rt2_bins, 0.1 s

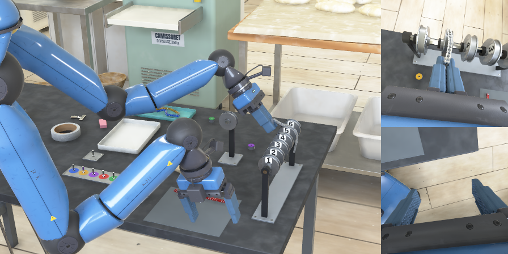R 501 -176 119, 29 3 -96, 77 -61 21, 94. L 760 139 160, 51 -40 -76, -61 -79 0, 6. Base. Camera 172 -1281 890, 22 88 -43, 97 -26 -3

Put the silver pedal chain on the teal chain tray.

0 128 128 128 128 128 128 0 129 128 145 128 128 128 254 128 128 128
